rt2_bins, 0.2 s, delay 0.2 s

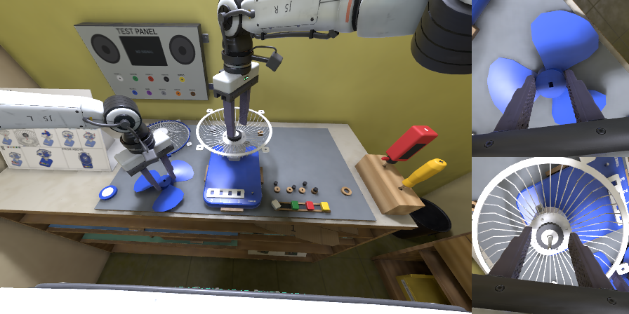R 538 16 182, 0 0 -100, -84 54 0, 57. L 420 252 41, 0 0 -100, -79 62 0, 46. Camera 148 4 490, 65 3 -76, 4 -100 0

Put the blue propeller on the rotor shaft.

0 121 113 132 128 127 154 142 129 128 154 128 128 128 183
